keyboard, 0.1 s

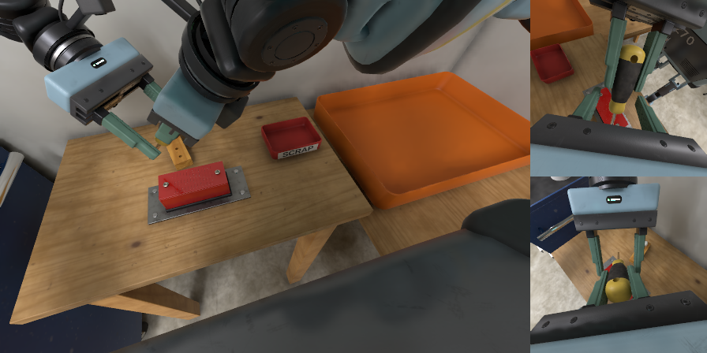R -124 192 228, -63 73 27, 27 -12 95, 31. L -145 220 237, 65 71 -28, -39 0 -92, 62. Base. Camera 400, 0 81 59, 100 0 0

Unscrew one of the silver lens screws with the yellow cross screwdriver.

R> x31 L> a6 r7 w2
